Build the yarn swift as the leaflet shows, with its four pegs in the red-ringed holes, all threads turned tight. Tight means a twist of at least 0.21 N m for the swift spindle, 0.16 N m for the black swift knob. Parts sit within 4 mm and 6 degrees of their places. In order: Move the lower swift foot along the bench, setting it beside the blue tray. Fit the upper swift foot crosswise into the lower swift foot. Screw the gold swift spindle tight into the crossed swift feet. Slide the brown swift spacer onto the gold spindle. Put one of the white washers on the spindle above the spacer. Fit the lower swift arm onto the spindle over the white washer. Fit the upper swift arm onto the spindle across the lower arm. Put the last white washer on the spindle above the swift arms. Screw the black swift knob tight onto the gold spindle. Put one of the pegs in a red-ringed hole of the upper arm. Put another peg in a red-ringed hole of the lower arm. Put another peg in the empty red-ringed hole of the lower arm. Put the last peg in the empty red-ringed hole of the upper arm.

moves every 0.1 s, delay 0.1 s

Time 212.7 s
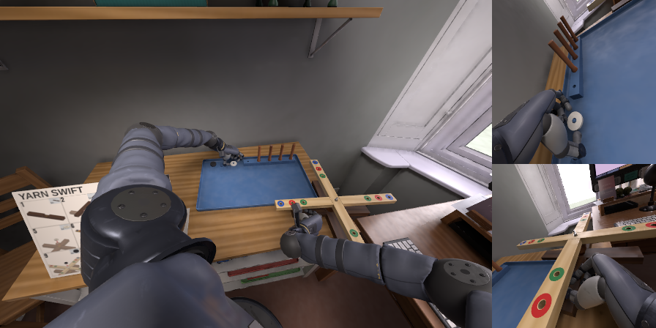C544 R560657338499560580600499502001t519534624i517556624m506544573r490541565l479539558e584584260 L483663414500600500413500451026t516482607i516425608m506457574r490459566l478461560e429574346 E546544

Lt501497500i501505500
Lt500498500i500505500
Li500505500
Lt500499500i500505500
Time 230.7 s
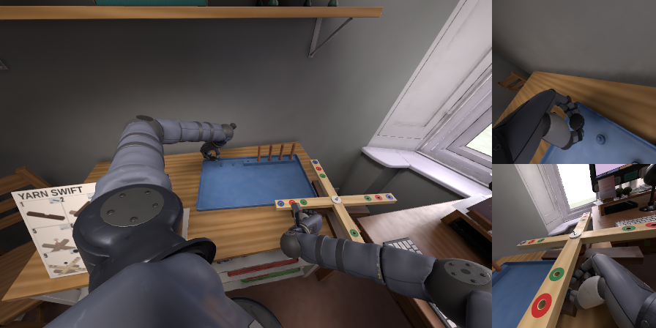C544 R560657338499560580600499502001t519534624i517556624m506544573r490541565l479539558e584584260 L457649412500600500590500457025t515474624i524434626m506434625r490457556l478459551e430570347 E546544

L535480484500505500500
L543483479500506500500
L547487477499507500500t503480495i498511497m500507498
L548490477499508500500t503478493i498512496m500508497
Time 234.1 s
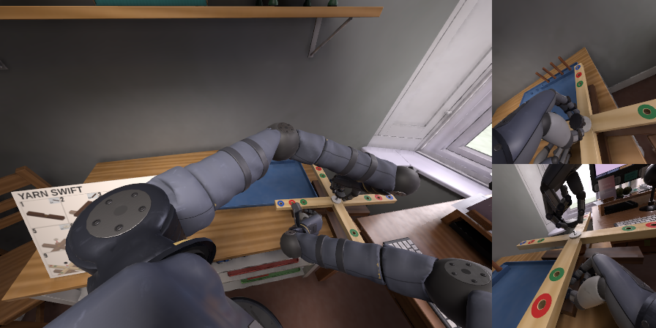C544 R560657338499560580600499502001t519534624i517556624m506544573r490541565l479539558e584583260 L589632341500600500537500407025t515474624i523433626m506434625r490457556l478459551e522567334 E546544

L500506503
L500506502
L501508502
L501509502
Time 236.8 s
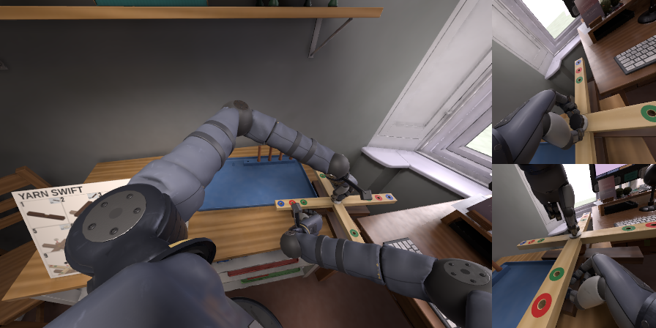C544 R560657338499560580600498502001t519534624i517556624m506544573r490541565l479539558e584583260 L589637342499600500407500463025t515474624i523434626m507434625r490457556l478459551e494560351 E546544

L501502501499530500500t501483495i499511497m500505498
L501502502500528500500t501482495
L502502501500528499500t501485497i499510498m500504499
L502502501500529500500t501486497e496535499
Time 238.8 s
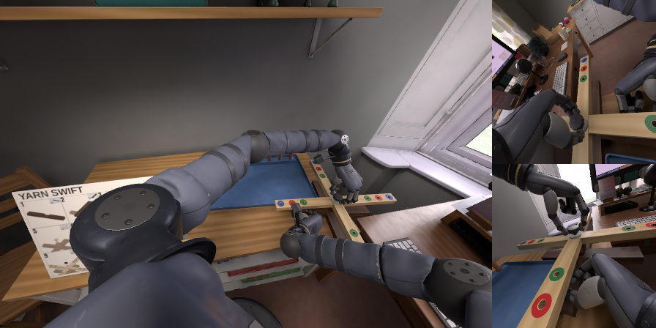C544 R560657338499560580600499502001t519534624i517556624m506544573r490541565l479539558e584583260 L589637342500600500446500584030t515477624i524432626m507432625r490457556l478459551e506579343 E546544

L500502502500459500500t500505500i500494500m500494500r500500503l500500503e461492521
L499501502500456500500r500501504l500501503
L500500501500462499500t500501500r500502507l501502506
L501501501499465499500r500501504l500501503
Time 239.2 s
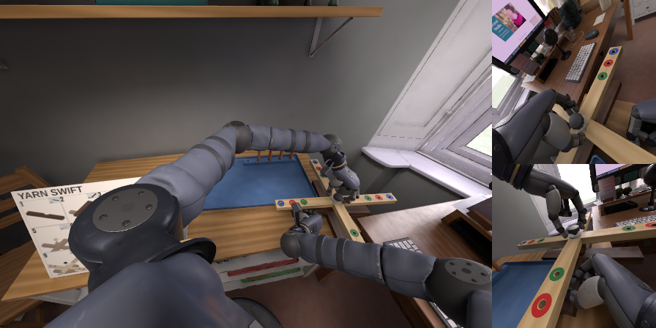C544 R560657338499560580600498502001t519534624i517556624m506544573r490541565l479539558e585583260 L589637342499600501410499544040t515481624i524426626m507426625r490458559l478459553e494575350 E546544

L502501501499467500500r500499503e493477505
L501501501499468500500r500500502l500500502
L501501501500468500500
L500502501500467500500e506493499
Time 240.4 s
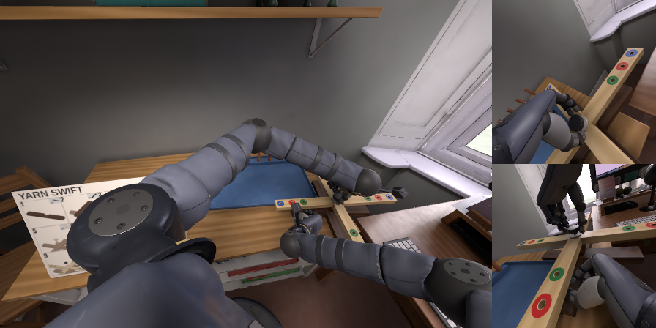C544 R560657338499560580600499502001t519534624i517556624m506544573r490541565l479539558e584583261 L589637342501600500478500402040t515481624i524426626m507426625r490460566l479461560e507570344 E546544

L500502501500445501500t500495500i500506500m500505500
L500502501499445501500e538511463
L500502500499458501500t500495500i500506500m500505500
Lt501500500i500506500m500505500
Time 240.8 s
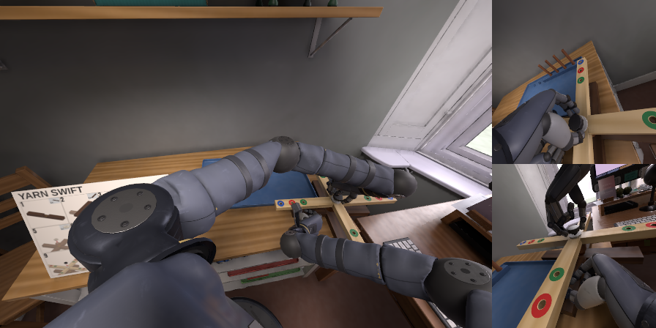C544 R560657338499560580600499502001t519534624i517556624m506544573r490541565l479539558e584583260 L589637342500600500555500416032t515477625i524431626m507430625r490460566l479461560e523575331 E546544

L500502502500510500500t500501500m500505500
L501502503500536500500t501492499i499504499m499503499l500500499
L501502502500550500500t501483496i498507497m499506497r500500497l500500497e468489533
L501502501499555500500t501479494i498508497m499507497l501500497
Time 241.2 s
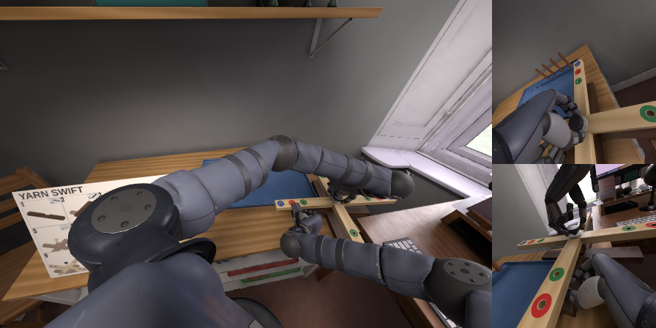C544 R560657338499560580600499502001t519534624i517556624m506544573r490541565l479539558e584583260 L589637342500600500532500405028t515476625i524434626m506433625r490460566l479461559e522575332 E546544

L500501502499555500500t501483496m500506498r500500497
L500501502500555500500t501482495i499509498m500506498r500500497l501499497e459487528
L501501502500555500500t501480494i499511497m500508497
L501501502499555500500t500479494r500500497l500500498e460491520
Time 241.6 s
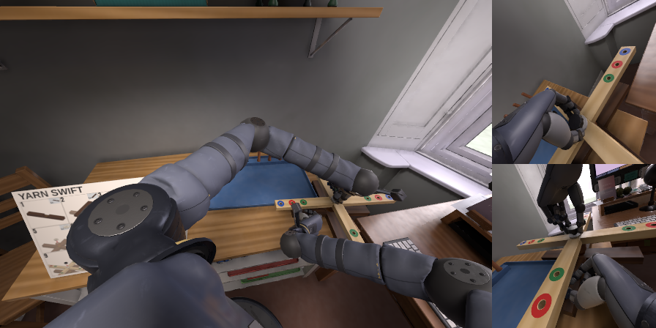C544 R560657338499560580600499502001t519534624i517556624m506544573r490541565l479539558e584583260 L589638342500600501453500412026t516474624i523434625m506434625r490460562l479461556e506570345 E546544

L501501502499551500500r500500497l500500498
L501501502499545499500l500500498e479488509
L501501502499540500500
L501501502499536500500r500499498l500499498
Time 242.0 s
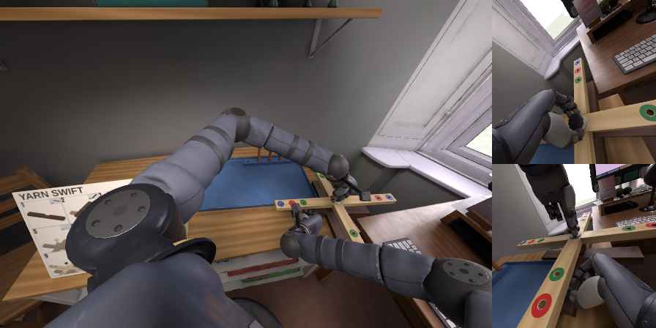C544 R560658338499560580600499502001t519534624i517556624m506544573r490541565l479539558e584584260 L589638341499600500406500465025t515474624i524434625m505434625r491460559l479460553e493566351 E546544

L501501503499532500500
L501501503499530499500t500487496i499508498m501505498
L502501503500530499500r499499499l500499499
L502501503500532500500t500484496i499509498m500506498e503525497
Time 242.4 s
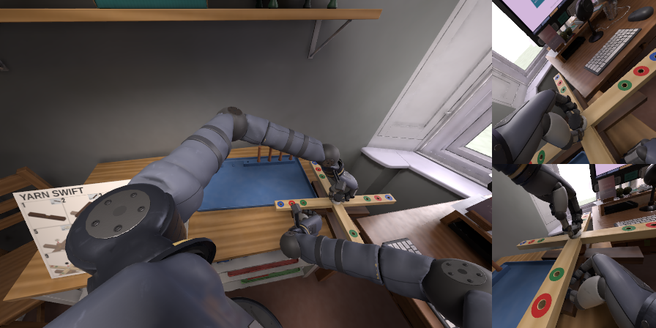C544 R560658338499560580600499502001t519534624i517556624m506544573r490541565l479539558e584584260 L589639342500600500401500512026t515474624i524434625m506434625r491459557l479460551e490566352 E546544

L502501502500535500500t500481495i498510497m500507498r499498499e508535493
L502500502500536500500t500479494i498511497l500499500e514537488
L501501503500541500500m500507497
L501501503500548500500t499477493i499513496m500509497r500499500
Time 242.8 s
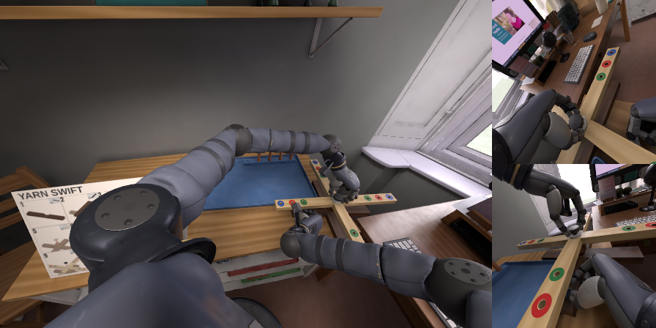C544 R560657338499560580600499502001t519534624i517556624m506544573r490541565l479539558e584583260 L589638342500600500419500559025t516474624i524434625m506434625r490458556l478458551e493578349 E546544

L502501502500537500500
L502501501500517501500
L501500501500504501500
Lt500479494i497512497
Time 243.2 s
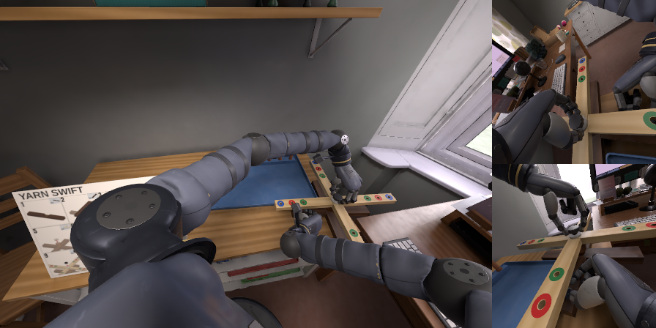C544 R560657338499560580600499502001t519534624i517556624m506544573r490541565l479539558e584584261 L589638342500600500450500587025t515474624i525434625m507434625r490457556l478458551e506580342 E546544

Lt500484496i498510498m499507498
Lt500487497i498508498m500506498
Lt500491498i499505499m500504499
L502501502500498500500t500497500i500501500m500501500
L501501502500496500500t500500499i500499500m500499500
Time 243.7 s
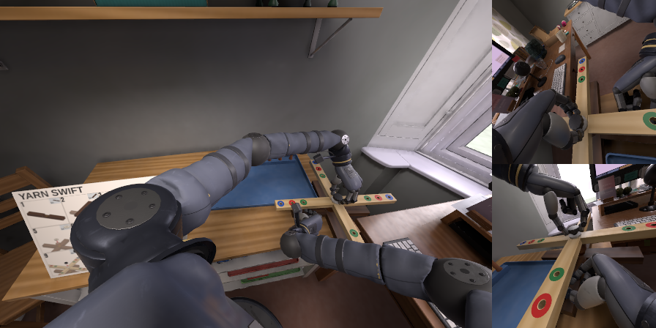C544 R560657338499560580600499502001t519534624i517556624m506544573r490541565l479539558e584584260 L589638342500600500450500587026t514475624i524434626m507434625r490457556l478458551e507580342 E546544

L501501502500496500500t500501500i500497500m500497500
L501502502500491500500t500502499i500496499m500496499
L501502502500474501500t500504500i500494500m500495500r500500501l500500501
L500502502500459501500t500505500i500494500m500495500r500503503l501502503
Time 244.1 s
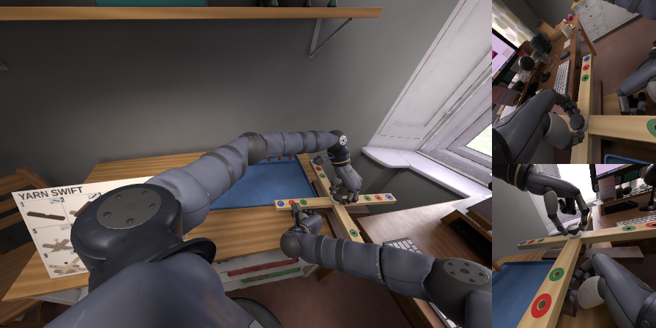C544 R560657338499560580600499502001t519534624i517556624m506544573r490541565l479539558e584584261 L589638342500600500439500579032t514478624i525431625m507430625r490457556l478458551e504580344 E546544

L499501502500457500500t500503500i499496500r500502506l501503504
L500501501500460499500t501501500r500501504l500501504
L501501501499463499500r500500503l500501502
L501502500499464500500r500500502l500500502
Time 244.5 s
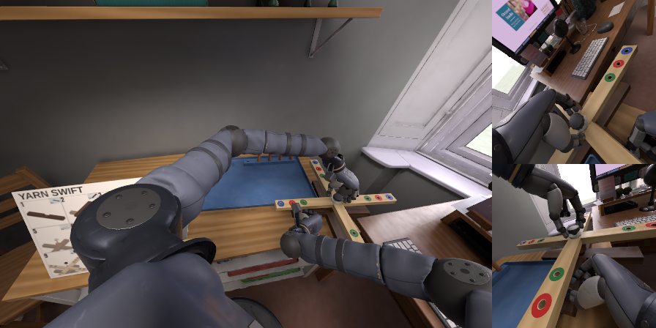C544 R560657338499560580600499502001t519534624i517556624m506544573r490541565l479539558e584584260 L589638342500600501405500530040t515481624i524426625m507426625r490459561l478460555e490579350 E546544

L501502501499465500500r500500502
L501502501499464500500r500500502l501500502
L501501502500461500500r500500502
L502501502500458500500r500500502l500500502
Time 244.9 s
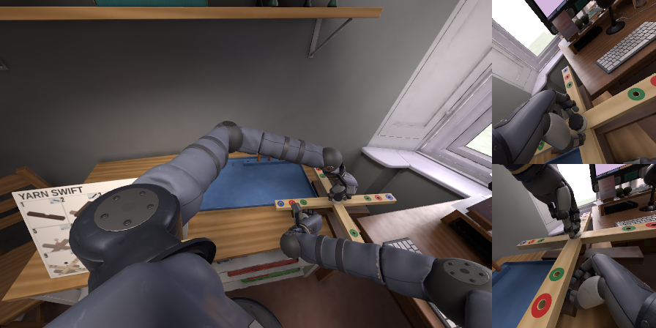C544 R560657338499560580600499502001t519534624i517556624m506544573r490541565l479539558e584584260 L589638342500600500403500478040t515481624i524426625m507426625r490459564l478460558e487576352 E546544

L502501502500454500500r500500502l500500502
L502501502500449500500
L501502502500446501500e538508482
L501502502500445501500
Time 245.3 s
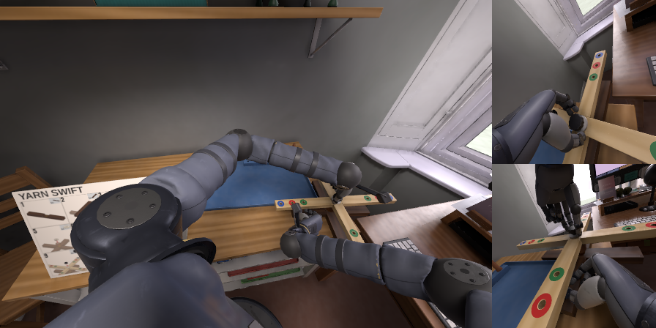C544 R560657338499560580600499502001t519534624i517556624m506544573r490541565l479539558e584583260 L589637342501600500440500420040t515481624i524426625m507426625r490459566l478461560e495580348 E546544

L501502502500445501500
L501502501500445501500e544509468
L501502501500445501500t500493500i500505500m500505500
L500502500499445501500t500489500e542501463
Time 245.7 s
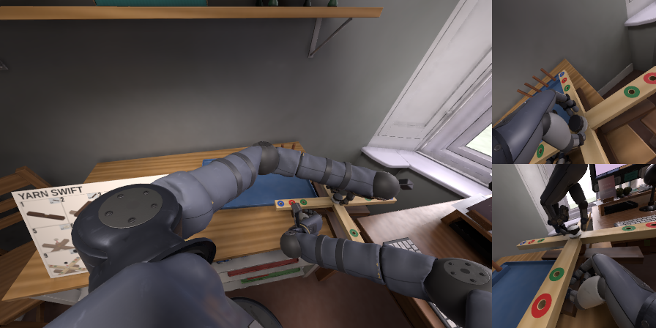C544 R560657338499560580600499502001t519534624i517556624m506544573r490541565l479539558e584583261 L590637342501600500516500401040t515481624i524426625m507426625r490459566l478461560e512584337 E546544

L499503500499456501500t500494500i500505500m500505500e533492471
L500501501500479501500t500502500i500505500m500505500
L500501503500506501500t501500500i500503500m500501500
L500501503500533500500t501491498i499503499m500503499r500500499l501500499
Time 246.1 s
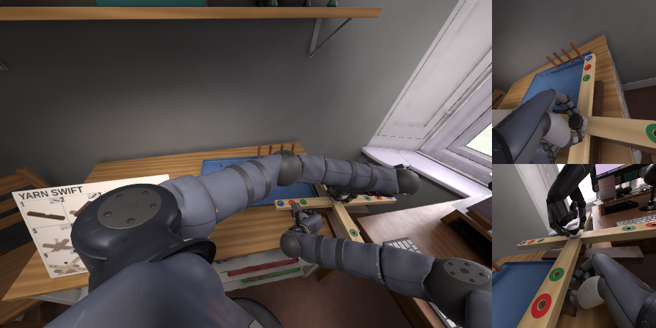C544 R560657338499560580600499502001t519534624i517556624m506544573r490541565l479539558e584583261 L589637342500600500560500420030t515477624i524432626m507432626r490459566l478461560e525582326 E546544

L501502502500549500500t502481496i499506498m499507497r500500497l501500497e464495535
L500502501499555500500t502475493i499509497m499510496
L500502502499555501500t501477493i499509497r500500497
L500501502500555500500t501477493i499511497m500510496r500500497l501500498
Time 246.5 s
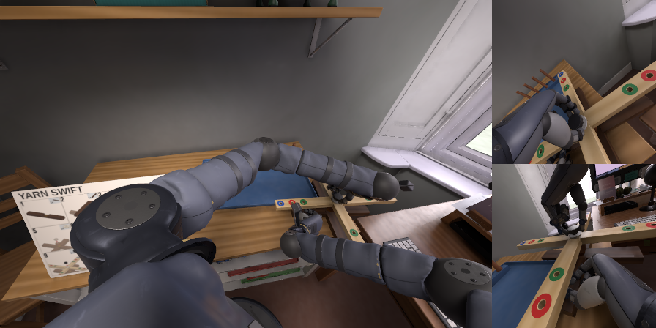C544 R560657338499560580600499502001t519534624i517556624m506544573r490541565l479539558e584583261 L589637342500600500494500400026t516474624i524433625m506433625r490459563l479461557e513581338 E546544

L501501503500555500500l501500498
L501501503499556500500t500478493r500500497l500500498
L501501503499553500500t500477493l500500498e465490516
L501501502499548499500r500499497l500500498
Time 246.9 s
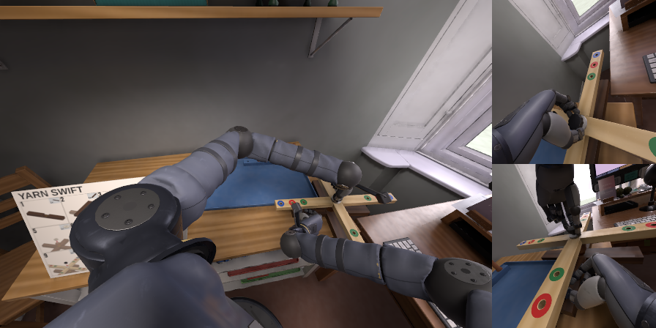C544 R560657338499560580600499502001t519534624i517556624m506544573r490541565l479539558e584583261 L589637342499600500423499436025t516474624i524433625m506433624r490460560l479460555e495578348 E546544

L501501502499544499500
L501501503500541500500m500510497r500499498l500499498
L501501503500538500500
L502501503499536499500
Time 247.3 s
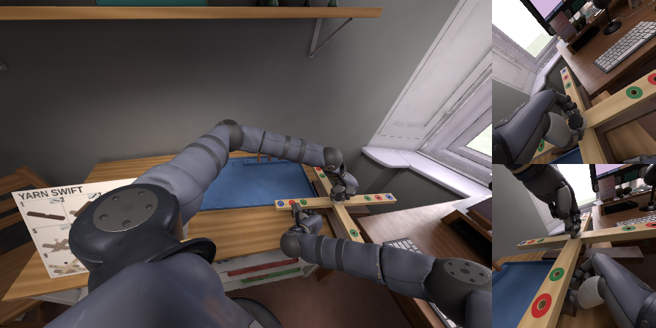C544 R560657338499560580600499502001t519534624i517556624m506544573r490541565l479539558e584583260 L589638341499600501400499494025t515473624i524433625m506433625r490459558l479460552e488575352 E546544

L502501503499535499500t500478493r499499499l500499499
L502501503499536500500
L503501503499537500500
L503501503499542500500e530517483
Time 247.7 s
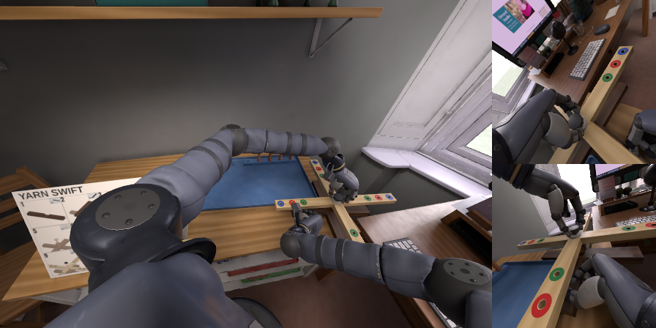C544 R560657338499560580600499502001t519534624i517556624m506544573r490541565l479539558e584583261 L589638342499600501411499546025t516473624i524433625m506433625r490458556l478459551e491578350 E546544

L502501503500548500500
L502501502499538500500
L502501501499518500500t498479493m500509497r500499499
hold
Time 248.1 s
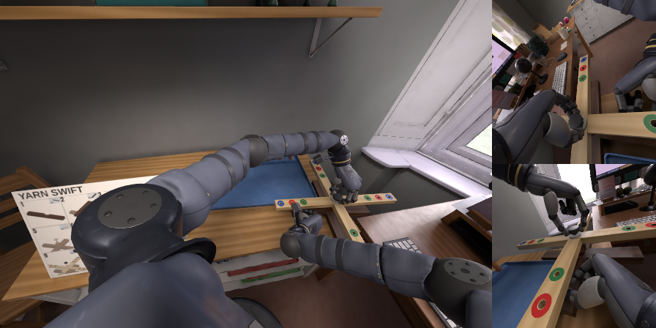C544 R560657338499560580600499502001t519534624i517556624m506544573r490541565l479539558e584583261 L589638342500600500449500586025t516473624i524433625m506433625r490458556l478459551e505582343 E546544

hold
Lt499480494i498510498
L503501502500499500500t500490498i499505499m500504499
L502501502500497500500t501500500i500499500m499500500
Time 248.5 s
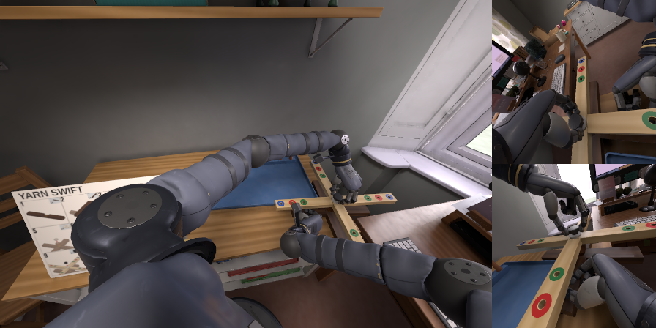C544 R560657338499560580600499502001t519534624i517556624m506544573r490541565l479539558e584583260 L589638342500600500450500587025t515474624i524433625m507433625r490457556l478459551e506582342 E546544

L502501502500496500500t500501500i500498500m500498500
L502501502499492500500t500502500i500497500m500497500
L502501502499477500500t499503500i500496500m500496500
L501502502500461501500t500505500i500495500m500495500r500502502l500501501
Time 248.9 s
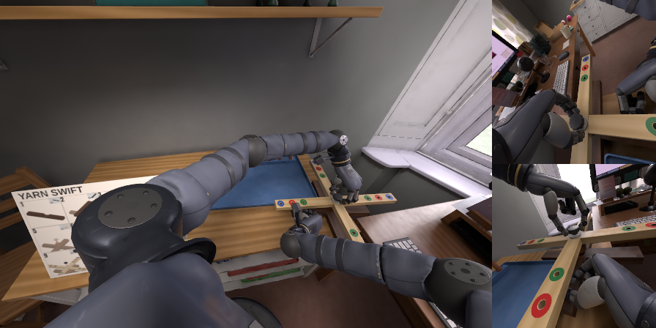C544 R560657338499560580600499502001t519534624i517556624m506544573r490541565l479539558e584583261 L589637342500600500441500581031t515477625i524431625m506430625r490457556l478459551e504582343 E546544

L499502501500456500500t500505500r500501504l500501503e462497517
L500501501500458499500t500503500r500503505l501503504
L501501500499460499500t500501500r500501506l501501505
L501502500499461500500i500499500
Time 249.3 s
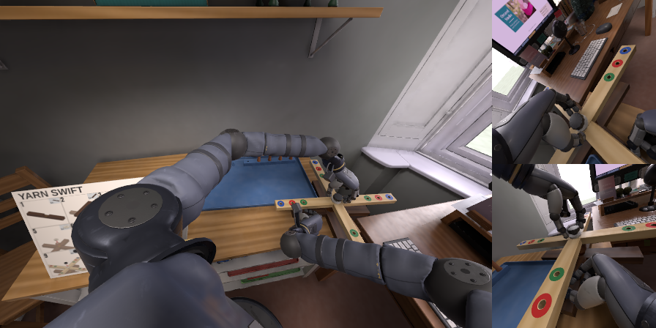C544 R560657338499560580600499502001t519534624i517556624m506544573r490541565l479539558e584583260 L589638342500600501405500531040t515481625i524426625m506426625r490460560l478461555e490581349 E546544

L501501501499462500500r500500504l500500503e495499502
L501501502499462500500t500499500
L501502502499459500500r500500502l500500502
L502501502500455500500
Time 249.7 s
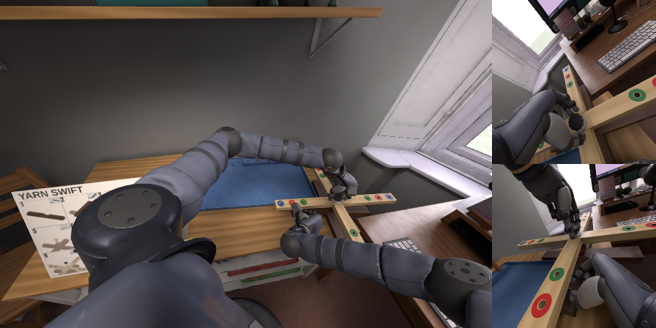C544 R560657338499560580600499502001t519534624i517556624m506544573r490541565l479539558e584583260 L589638342500600500403500475040t515481625i524426625m506426625r490460565l478461558e487580351 E546544

L502501502500451500500
L502501502500448501500e533508485
L501501502500446501500
L501501502501445501500
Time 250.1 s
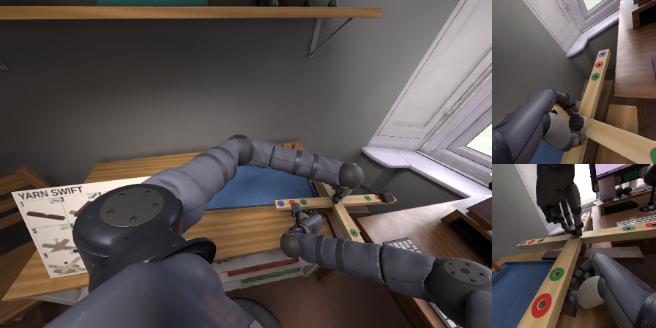C544 R560657338499560580600499502001t519534624i517556624m506544573r490541565l479539558e584583260 L589637342500600499444500417040t515481625i524426625m506426625r490460566l478461559e496584346 E546544

L501502501500444501500e545506471
L501502501500445501500t500497500i500502500m500502500
L501501501500445501500t500494500i500510500m500505500
L500503500499446501500i500505500m500505500e542492465
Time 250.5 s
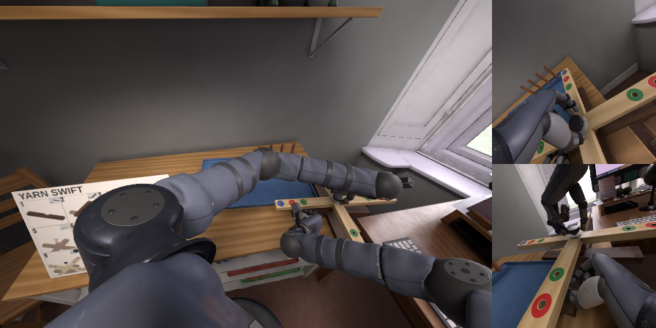C544 R560657338499560580600499502001t519534624i517556624m506544573r490541565l479539558e584583261 L590637342501600500522500402037t515479625i524427625m506427625r490460566l478461559e513587335 E546544

L500502500499462501500t500495500i500506500m500505500e530484477
L500500502500486501500t500499500i499501500m500505500
L500501502500515501500t500497499i499502499m500501499e490495512
L500502502500540500500t501488497i499506499m500505498r500500499l501500499
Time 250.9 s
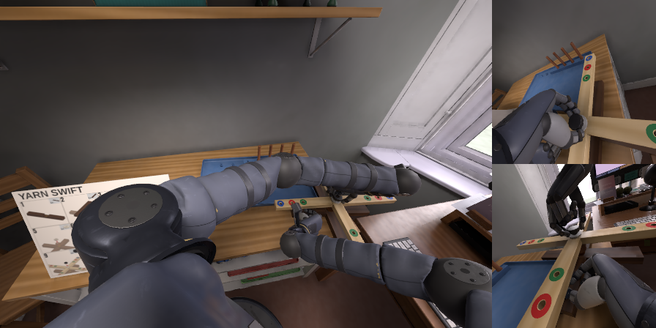C544 R560657338499560580600499503001t519534624i517556624m506544573r490541565l479539558e584583261 L589637342500600500559500419029t515476625i524432626m506432626r490460566l478461559e525584325 E546544

L500502502500552500500t502479494i499510497m500508496r500500497l501500497
L500501502499555500500t502478493i499510497m500509497e458492536
L501501502499555500500t501477493i499511497r500500497
L501501502500555500500r500500497l501499498
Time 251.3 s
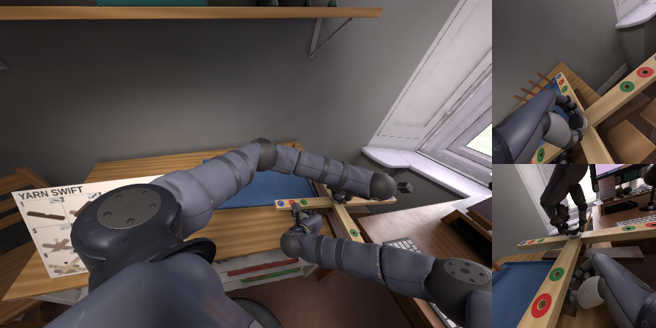C544 R560657338499560580600499502001t519534624i517556624m506544573r490541565l479539558e584583261 L589638342500600500488500401025t516474624i524434625m506433625r490460563l479461557e511582339 E546544

L501501502500556500500l501499498
L501501502499556500500r500500497l500499498
L501501502499552500500
L501501502499546499500r500499497l500500498
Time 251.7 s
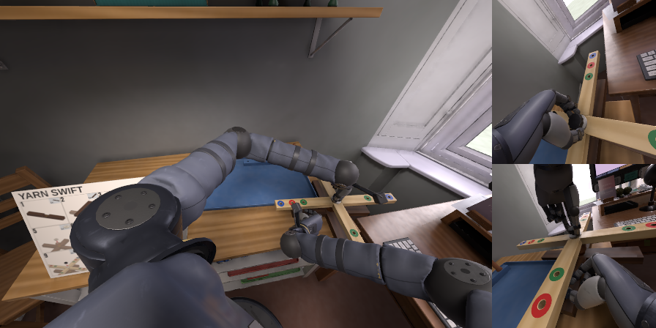C544 R560657338499560580600499502001t519534624i517556624m506544573r490541565l479539558e584583260 L589638341499600500419499441025t515473624i524433625m506433625r490460560l479460554e494579349 E546544

L501501502499543499500e485489507
L501501502499540500500r500499498l500499498
L502501503499536500500t501481494i498510497r500499498
L502501503500535500500t501484496i498508498m500506498l500499498
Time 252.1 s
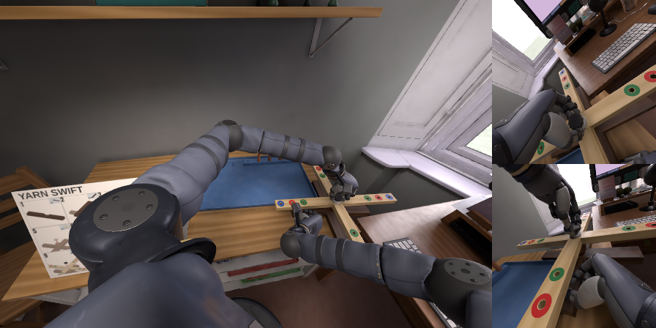C544 R560657338499560580600499502001t519534624i517556624m506544573r490541565l479539558e584583260 L589638342499600500400499498025t515473624i524433625m506433625r490459557l478459552e487575352 E546544

L502501502500537500500r500499499
L502501502500538500500t500482495i499509498m500507498r499498499
L502501502499540499500t500479493i499511497m499508497e523518487
L502501502499545500500t500478493
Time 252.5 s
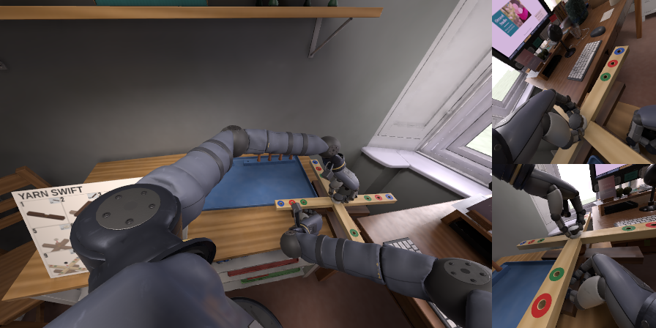C544 R560657338499560580600499502001t519534624i517556624m506544573r490541565l479539558e584583260 L589638342500600501414499550026t516474624i524433625m506433625r490457556l478458551e491579350 E546544

L502501502500546500500t500477493i498512497m500509497
L502501501500531500500m500509497
hold
hold
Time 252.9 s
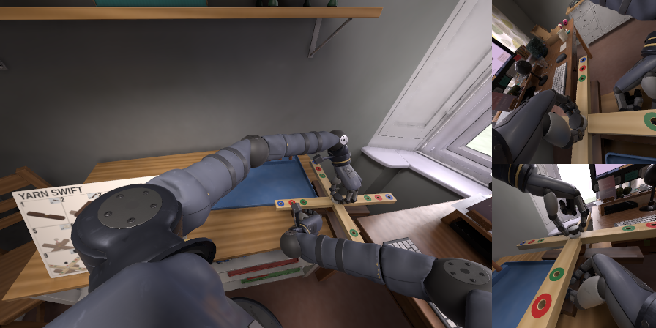C544 R560657338499560580600499502001t519534624i517556624m506544573r490541565l479539558e584583261 L589638342501600500450500586025t516473624i524433626m506434625r490457556l478458550e505582342 E546544

L501500501500501501500t499479494
hold
Lt498486497i499508498m500505499
Lt499489498i499506499m500503499
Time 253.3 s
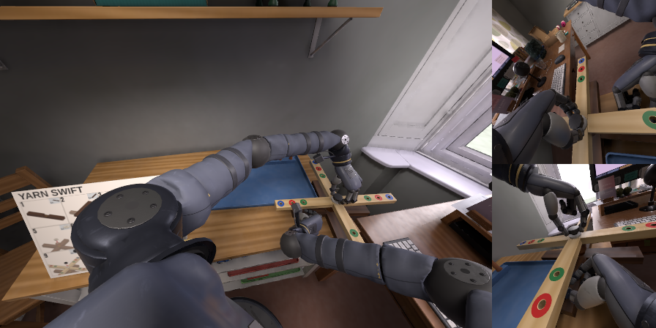C544 R560657338499560580600499502001t519534624i517556624m506544573r490541565l479539558e584583260 L589638342500600500451500587025t516474624i524434626m506434625r490457556l478458550e507582342 E546544

L502501502500498500500t500496499i500502499m500501499
L502501502500496500500t500500499i500499500m500499500
L501501501500496500500t500502500i500498500m500498500
L501501501500493500500t500502500i500497500m500497500
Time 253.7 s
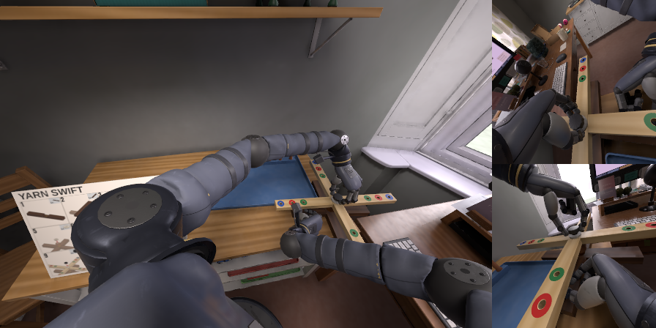C544 R560657338499560580600499502001t519534624i517556624m506544573r490541565l479539558e584583260 L589638342500600500448500585028t516476624i524432626m506433625r490457556l478458550e506582342 E546544

L501502502500477501500t500503500i500496500m500496500
L500502502500461501500t500505500i500494500m500495500r500502504l500501504
L499502502500456500500m500496500r500501504l500501503e462495518
L500501501500459499500t500502500r500502507l501502506
